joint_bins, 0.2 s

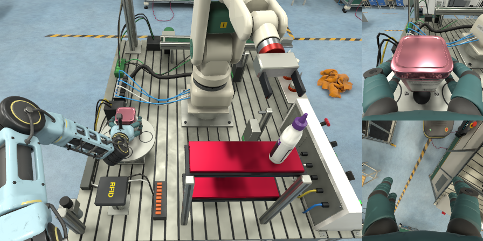R joints 109 47 -91 88 -77 103 133, 505 -235 398, 0 0 -100, 0 100 0, 112, tips 19 -66 131, 19 66 131, -19 66 131, -19 -66 131. L joints -9 103 -45 106 2 -60 -129, 369 675 171, 43 79 -44, 88 -48 0, 88, tips 19 52 131, 19 -52 131, -19 -52 131, -19 53 131. Torso joints 873. Camera 245 68 922, 34 53 -78, 86 -50 3

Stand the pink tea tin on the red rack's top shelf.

128 128 128 128 128 128 128 255 128 128 128 128 128 128 128 128 128 128 128 128 128 128 128 127 128 128 128 198 128 129 128 128 126 127 128 127 127 128 128 128 128
